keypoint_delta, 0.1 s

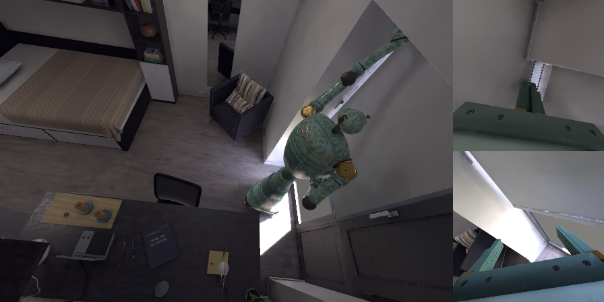R 974 1362 622, 53 37 76, 71 31 -64, 110. L 1182 384 1216, 64 -16 75, 76 0 -65, 3. Base. Camera 2445, 9 85 51, 99 -11 0

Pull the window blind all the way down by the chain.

R501500500501500500501501500 L503507499497495501504495495 B500500500
